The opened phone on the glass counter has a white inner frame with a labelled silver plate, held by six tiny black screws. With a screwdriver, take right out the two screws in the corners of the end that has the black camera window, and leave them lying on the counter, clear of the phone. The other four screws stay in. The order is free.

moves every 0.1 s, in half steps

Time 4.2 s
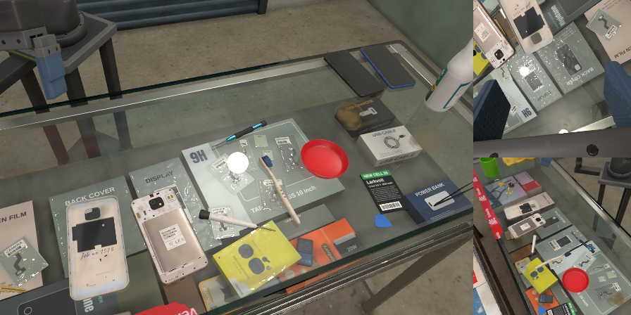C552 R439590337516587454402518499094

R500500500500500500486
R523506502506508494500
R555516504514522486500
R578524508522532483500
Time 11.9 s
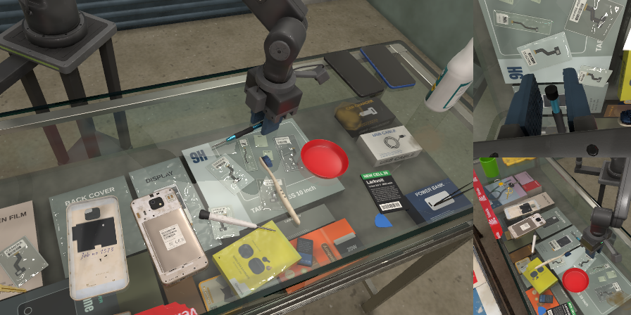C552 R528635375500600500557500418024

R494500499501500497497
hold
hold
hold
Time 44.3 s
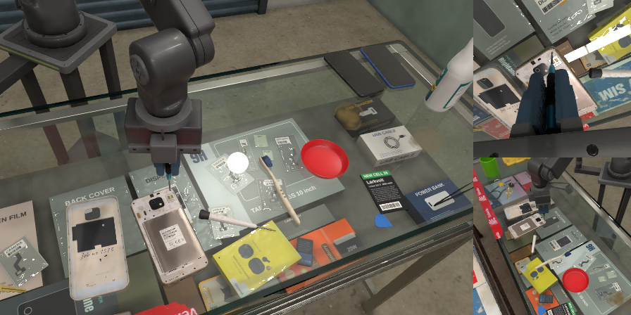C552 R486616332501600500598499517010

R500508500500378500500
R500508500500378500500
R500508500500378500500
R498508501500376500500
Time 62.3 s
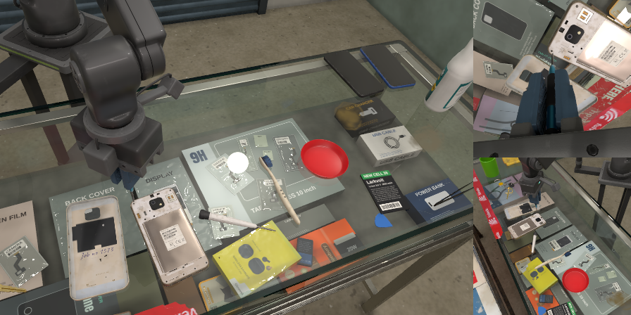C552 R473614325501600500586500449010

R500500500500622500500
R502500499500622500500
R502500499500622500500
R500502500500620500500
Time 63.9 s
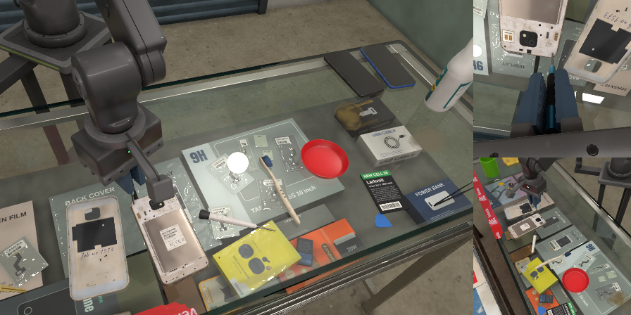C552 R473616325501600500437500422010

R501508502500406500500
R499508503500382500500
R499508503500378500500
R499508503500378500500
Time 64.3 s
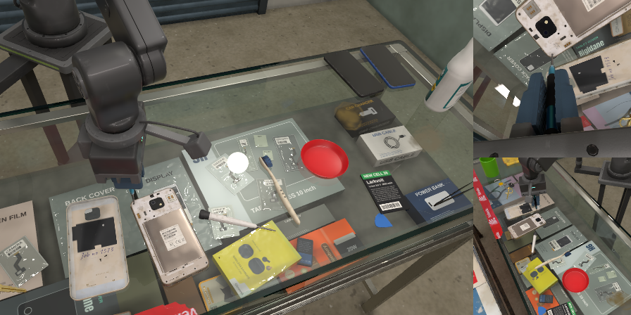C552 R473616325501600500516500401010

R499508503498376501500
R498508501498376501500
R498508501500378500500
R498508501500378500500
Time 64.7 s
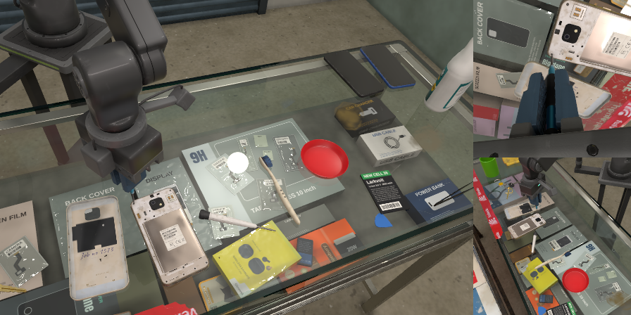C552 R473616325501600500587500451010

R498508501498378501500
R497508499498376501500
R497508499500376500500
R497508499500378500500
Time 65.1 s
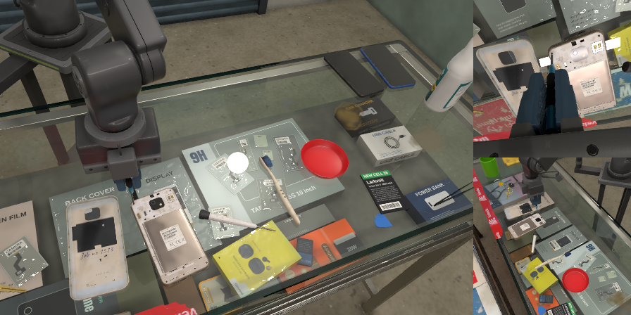C552 R473616325500600500592500538010

R498508501500378500500
R498508501500378500500
R497508499500378500500
R499508498500376500500
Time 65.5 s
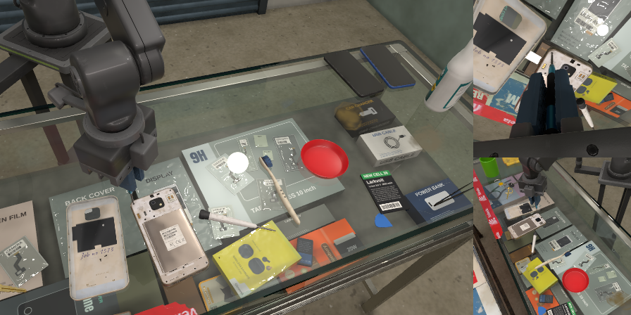C552 R472616325501600500528500596010

R500508500500376500500
R500508500500378500500
R500508500500378500500
R500508500500378500500
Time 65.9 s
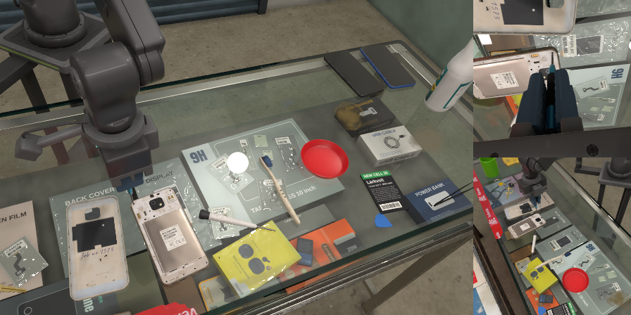C552 R473616325500600500442500582010

R500508500500378500500
R502508499500376500500
R502508499500376500500
R502508499499378498500
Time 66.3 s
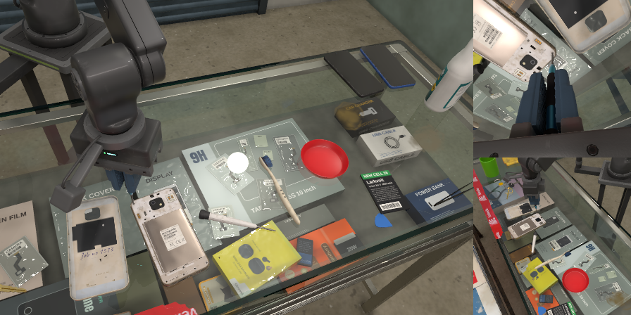C552 R473616325500600500400500506010

R501508502499386498500
R501508502500426500500
R501508502500472500500
hold
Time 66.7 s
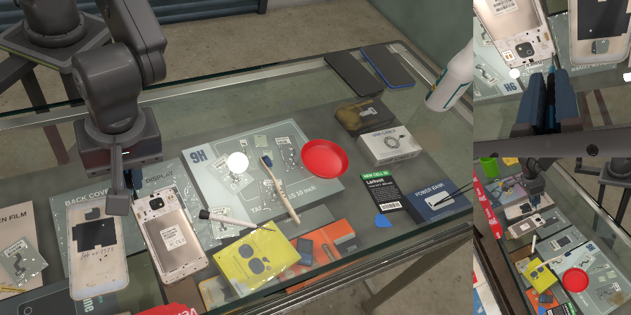C552 R473616325500600500407500463010

hold
R500500500
R500494500500508500500
R500490500500548500500
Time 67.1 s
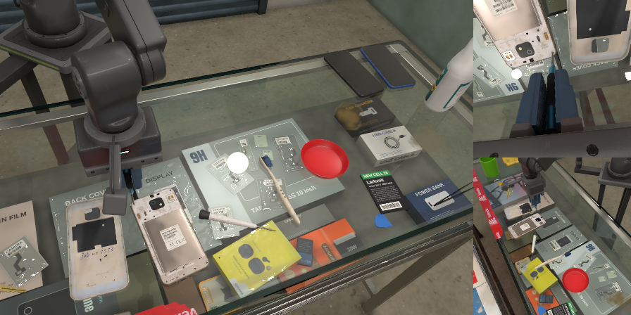C552 R473615325500600500405500470010

R498490501500594500500
R498496501500616500500
R497498499500620500500
R498498501500620500500
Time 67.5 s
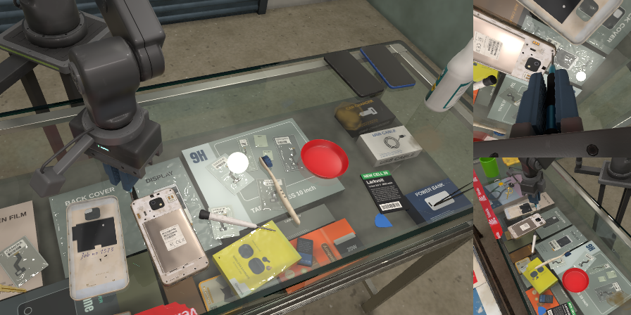C552 R473614325500600500414500551010

R498498501502622499500
R498500501502622499500
R498500501501620502500
R501500502501620502500
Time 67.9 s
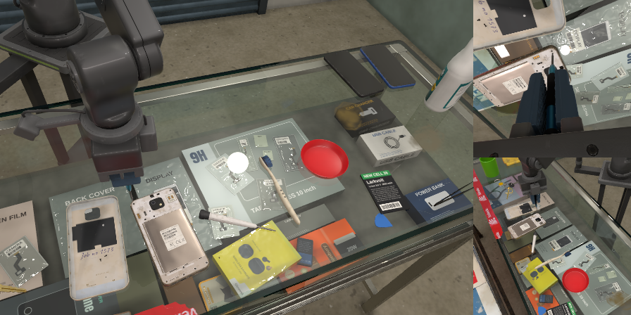C552 R472614325500600500486500599010

R501500502500622500500
R501500502500622500500
R501500502500620500500
R501500502502620499500
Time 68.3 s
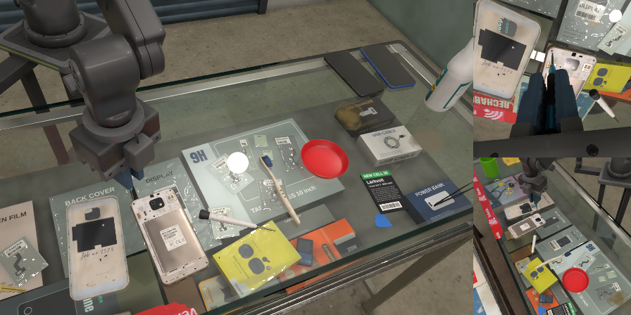C552 R473614325500600500569500573010

R501500502502622499500
R500500500500622500500
R503500501500620500500
R503500501500620500500
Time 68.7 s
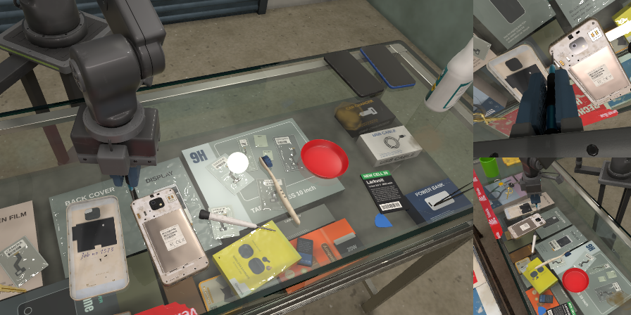C552 R473614326501600500600499492010

R502500499500622500500
R502500499502622499500
R502500499502622499500
R500500500500622500500
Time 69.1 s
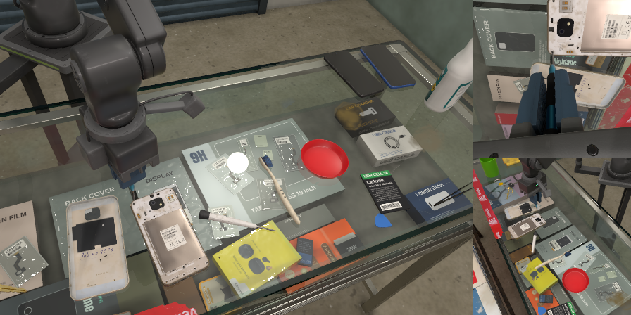C552 R473614325501600500555500416010

R499502498501620502500
R501502497500620500500
R501502497500622500500
R500500500500622500500
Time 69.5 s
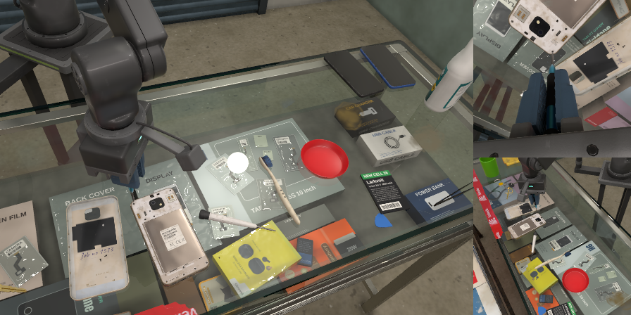C552 R473614325500600500469500405010

R500500500500612500500
R499500498500570500500
R499500498500526500500
R500500500
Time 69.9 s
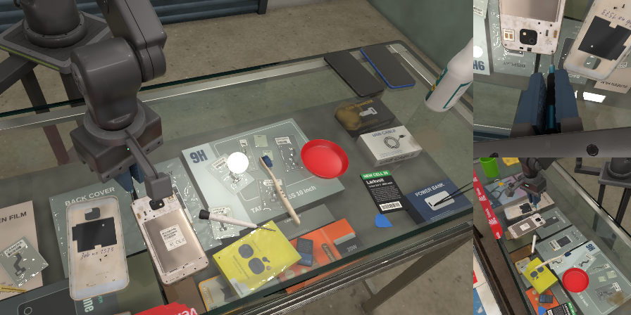C552 R473614325500600500432500426010

hold
R500502500500500500500
R500504500
R501508502
R501510502
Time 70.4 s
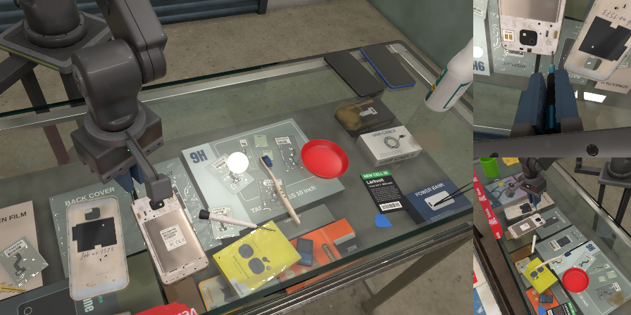C552 R473615325500600500432500426010

R500510500500492500500
R500508500500452500500
R500508500500406500500
R501508502500382500500
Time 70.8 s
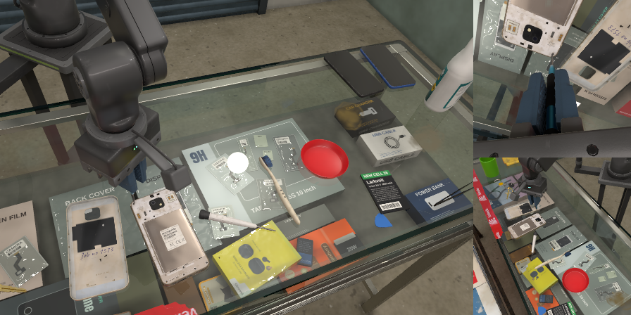C552 R473616325501600500461500408010

R499508503500378500500
R499508503500378500500
R498508501500378500500
R498508501500376500500
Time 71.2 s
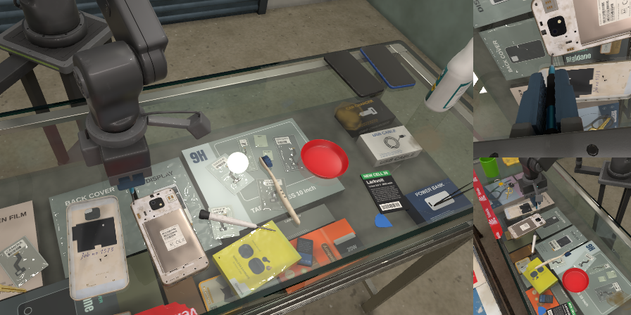C552 R473616325500600500548500412010

R498508501500376500500
R500508500500378500500
R500508500499378498500
R500508500499378498500
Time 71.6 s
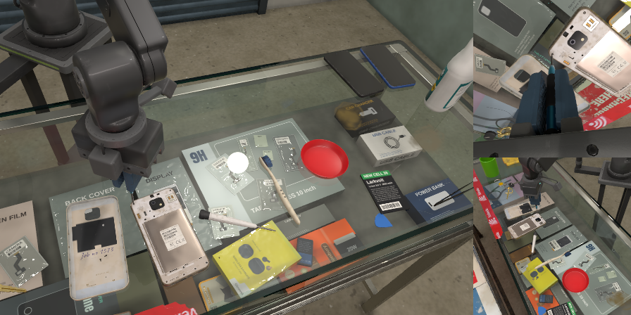C552 R473616325500600500598500483010

R500508500499378498500
R500508500500376500500
R500508500499376498500
R500508500499378498500
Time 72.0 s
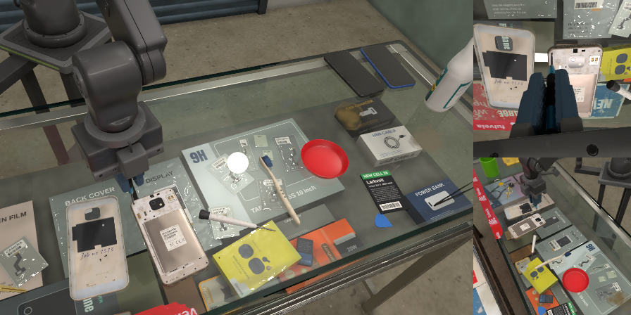C552 R473616325500600500575500567010

R500508500500378500500
R500508500500376500500
R500508500500376500500
R500508500500378500500
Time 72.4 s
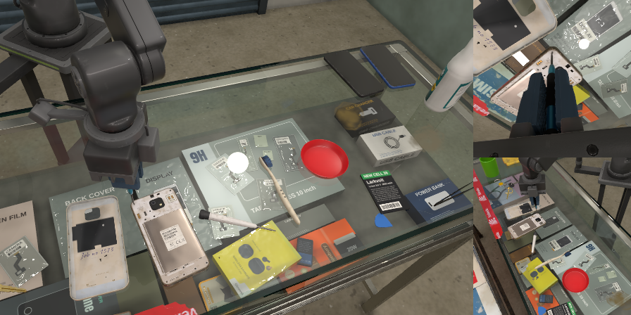C552 R473616325500600500494500600010

R500508500500378500500
R500508500500378500500
R500508500500378500500
R500508500500378500500
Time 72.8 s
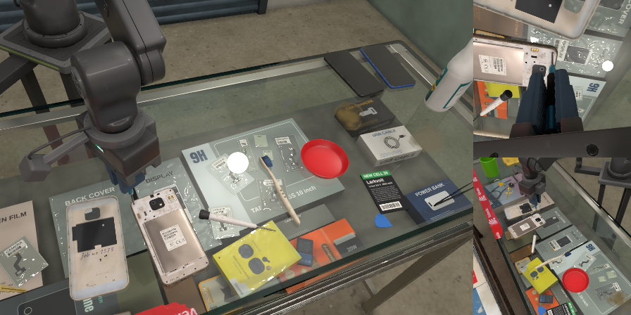C552 R473616325501600500419501558010

R501508502500378500500
R501508502500376500500
R501508502500384500500
R500508500500428500500
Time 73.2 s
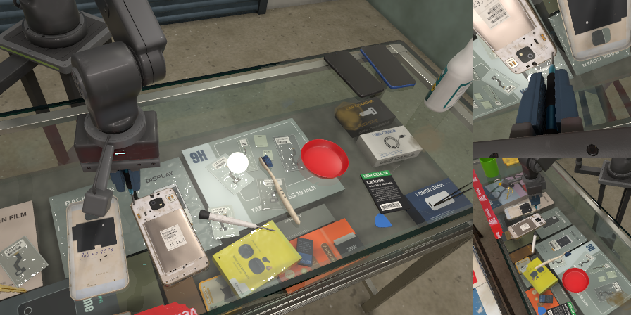C552 R473616325501600500403500474010

R500508500500472500500
hold
hold
R500492500500500500509
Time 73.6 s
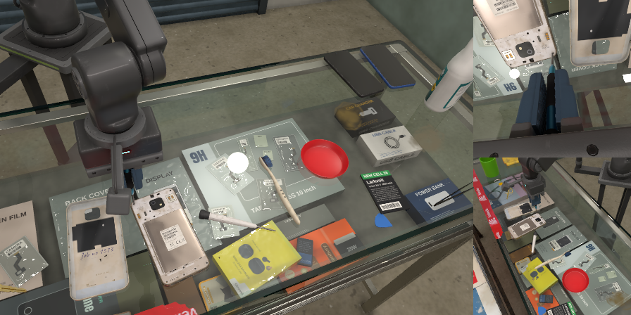C552 R473616325501600500407500463010

R505480504501504502500
R522478519501518512500
R542490534499532524500
R549500542494540531509
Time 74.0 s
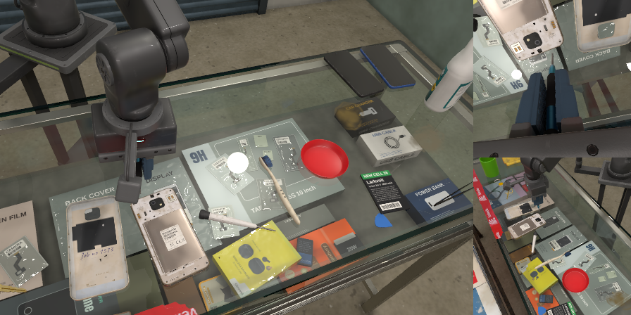C552 R478613328492600501404492475011

R551504543490544531509
R551506543486544529509
R551506543480542528509
R549506544472542526500
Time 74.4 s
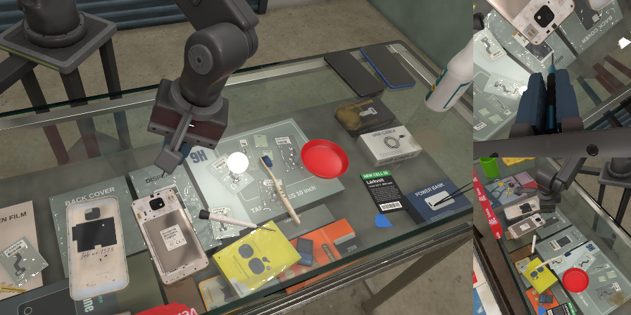C552 R489614338469595496405470508011

R547506545466542525509
R548508547462540523500
R547510548460538522500
R546510551455536518500
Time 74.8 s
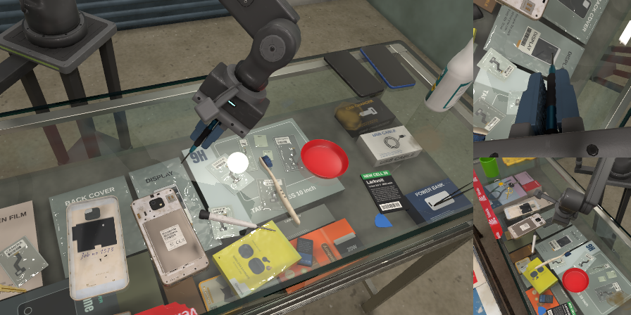C552 R499615348450585483419461544011

R547512553450534515500
R547512553446530512500
R547510555442528507500
R545508557439524502500
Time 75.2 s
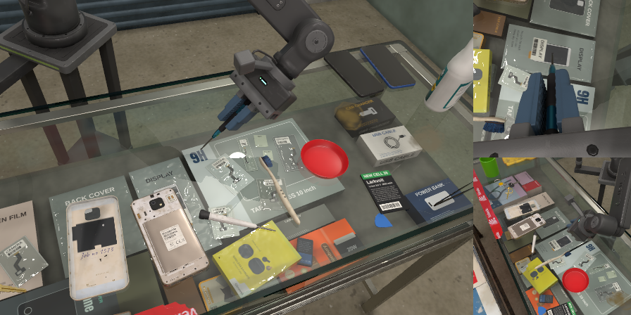C552 R509617359437569465436478574011

R543510553442518500500
R525522534463512498500
R509534513
R504538502
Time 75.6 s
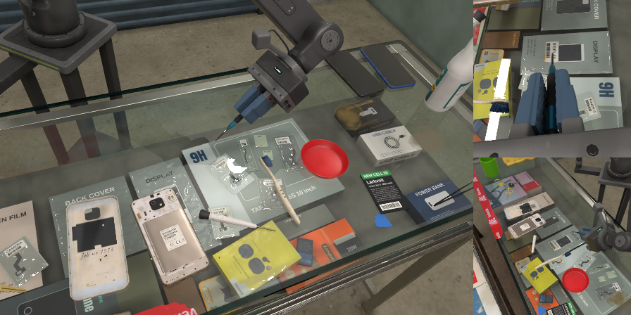C552 R515622367433558453443501582011

R507536503
R508530504
R507526507500500500509
R507520507500500500509
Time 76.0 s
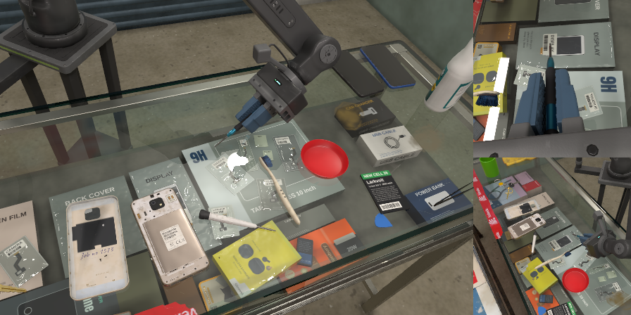C552 R517628368433558454443500582011

R506514506500500500510
R504508502500500500509
hold
hold
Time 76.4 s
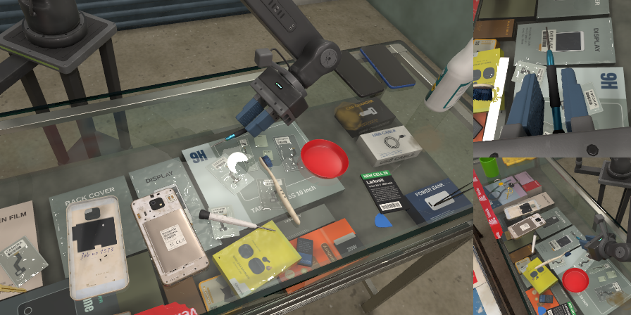C552 R518631368433557453443500582021

hold
hold
hold
hold
R500480500
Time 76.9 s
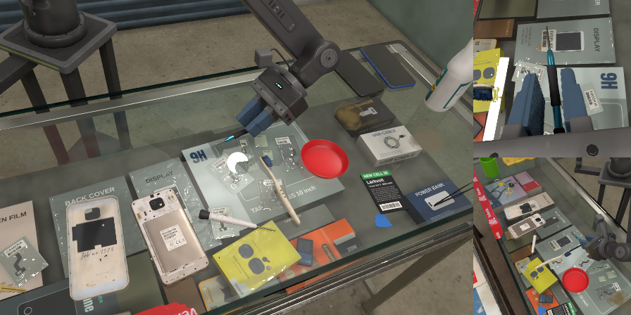C552 R518630368433557454443500582020

R499464498501502497512
R494468494501520480500
R488482489500540461500
R489494488499550452500
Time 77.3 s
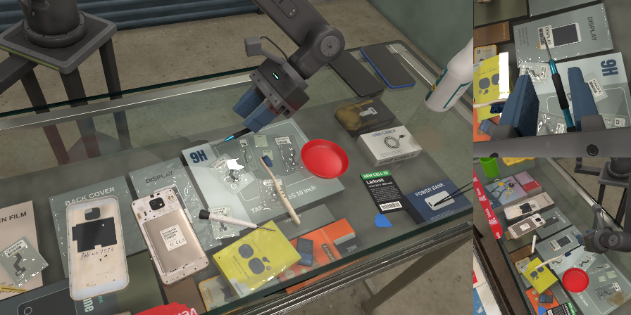C552 R516624367437570466461510592032

R493502490499552452500
R499504491502554456500
R502500492501556458500
R506494491501558458500
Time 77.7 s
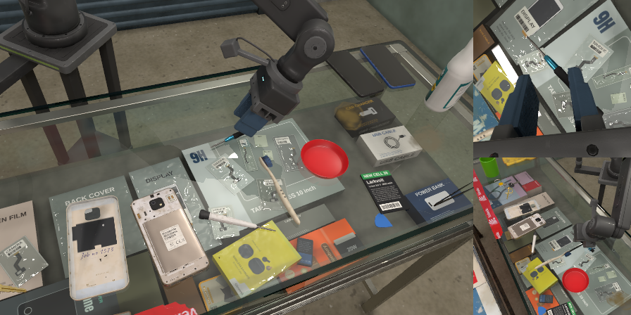C552 R516625365454588489505516599032

R509492492502558460500
R511486491503558462500
R512482489505560465500
R517480489507560467500
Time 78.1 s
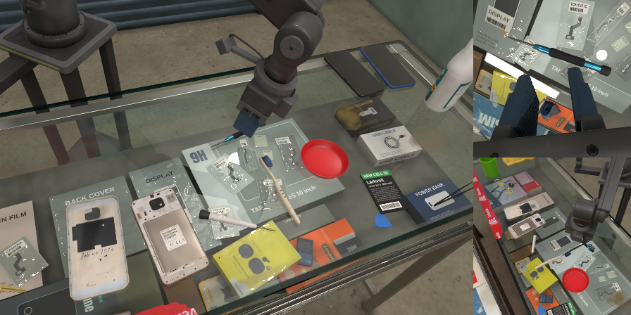C552 R518622363480598506551505586032

R518478488507560467500
R518478483509562470500
R517480482512562471500
R518484481514562474500
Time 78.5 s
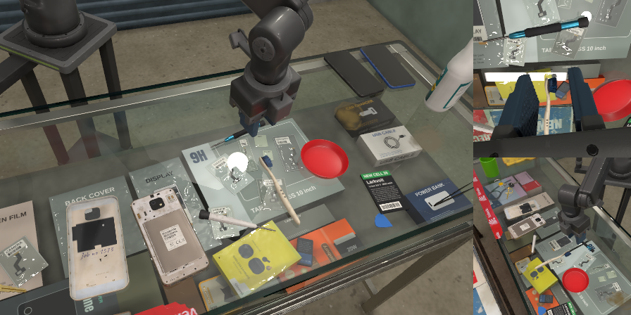C552 R522617359507598516583485554032

R517488479517562474500
R515494476519562478500
R513498472521564481500
R513504469524564482500
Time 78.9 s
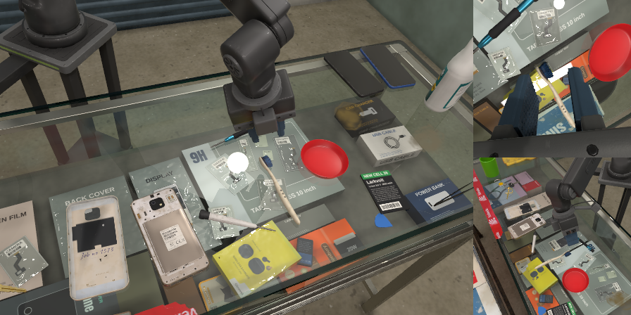C552 R526616354532593520594466507032

R510510469525562483500
R508514466526562485500
R507514464529562486500
R505512461529562486500
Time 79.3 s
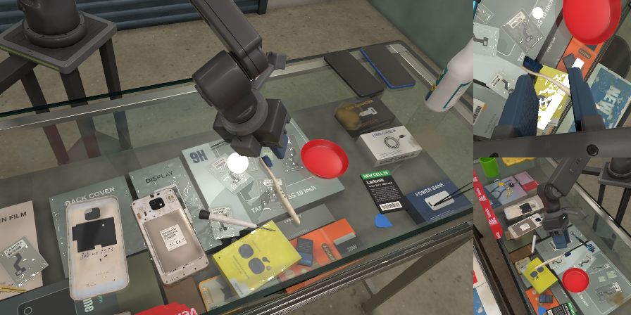C552 R527619346552584519581460457032

R501510458529560486500
R499510455530560487500
R497510452532560486500
R493508450532560486500
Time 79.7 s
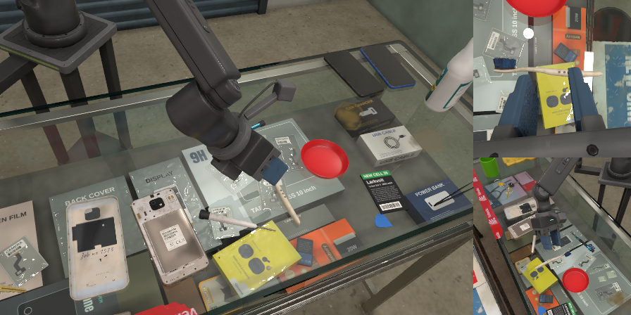C552 R527621336567574510548468418032

R490508449533560485500
R486508447533560485500
R484508443533558485500
R481508443533558485500
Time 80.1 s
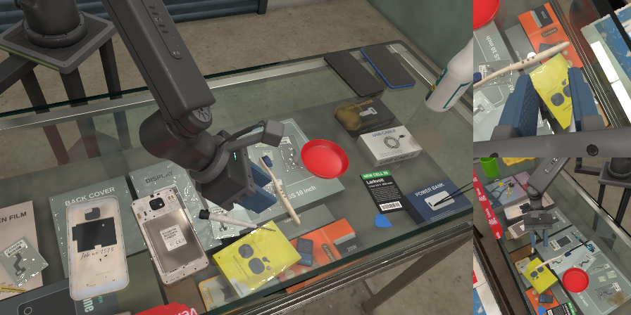C552 R524623325576565496504488401032

R480508448530554484500
R485504467519534489500
hold
R500500500
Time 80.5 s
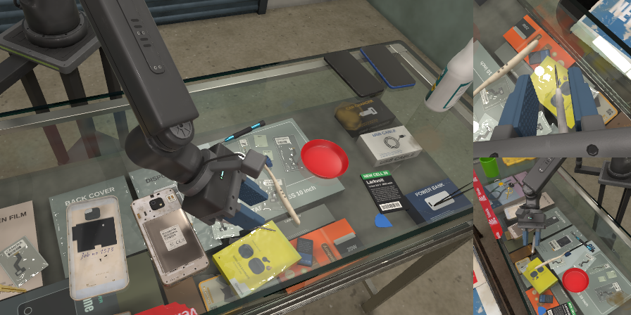C552 R521624319578561487483501401032

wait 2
R500500500
R500508500500500500497
R499522498
R499530498
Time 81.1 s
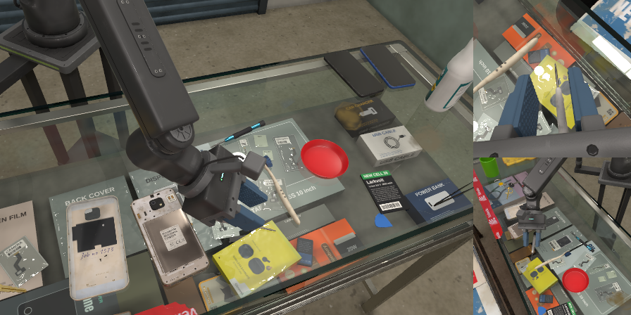C552 R521626319578561487483500401029

R501528497500500500497
R499518498
R500508500500500500497
hold
